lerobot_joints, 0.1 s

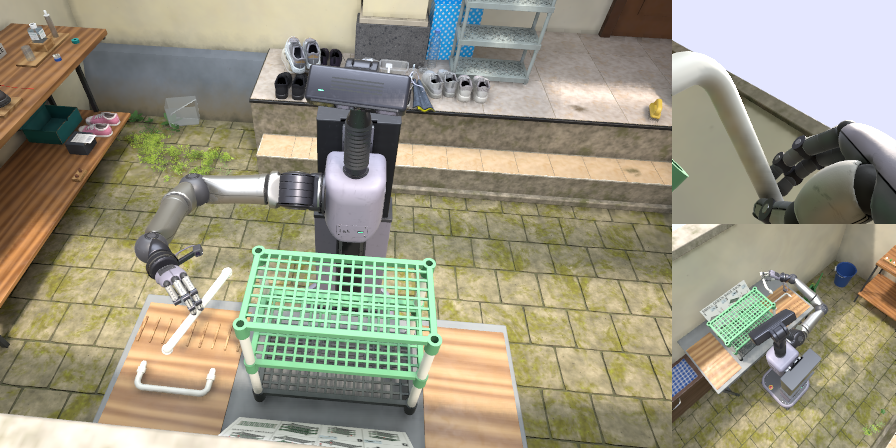R joints 138 94 59 99 -11 -34 -69, 509 -300 411, 66 59 -47, 38 28 88, 11, tips 12 27 104, 20 51 105, 5 51 105, -8 36 46. Torso joints 684. Base. Camera 973 -3 1196, -67 -3 -74, -7 100 2
{"j1.pos": 138.4, "j2.pos": 93.9, "j3.pos": 59.1, "j4.pos": 99.3, "j5.pos": -10.8, "j6.pos": -34.2, "j7.pos": -69.3, "grip.pos": 14, "thumb_x.pos": 11.6, "thumb_y.pos": 27.1, "thumb_z.pos": 104.4, "index_x.pos": 19.8, "index_y.pos": 51.2, "index_z.pos": 104.8, "middle_x.pos": 4.6, "middle_y.pos": 50.7, "middle_z.pos": 104.9, "ring_x.pos": -8.4, "ring_y.pos": 36.5, "ring_z.pos": 46.4, "t1.pos": 684.0, "forward.pos": 0.0, "left.pos": 0.0, "turn_left.pos": 0.0}

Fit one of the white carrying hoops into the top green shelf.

{"j1.pos": 141.5, "j2.pos": 95.2, "j3.pos": 56.8, "j4.pos": 103.3, "j5.pos": 5.3, "j6.pos": -35.7, "j7.pos": -80.5, "grip.pos": 0, "thumb_x.pos": 11.8, "thumb_y.pos": 38.1, "thumb_z.pos": 100.9, "index_x.pos": 18.7, "index_y.pos": 46.8, "index_z.pos": 103.2, "middle_x.pos": 4.5, "middle_y.pos": 44.6, "middle_z.pos": 102.4, "ring_x.pos": -8.4, "ring_y.pos": 36.5, "ring_z.pos": 46.4, "t1.pos": 684.0, "forward.pos": 0.1, "left.pos": -0.1, "turn_left.pos": 0.0}
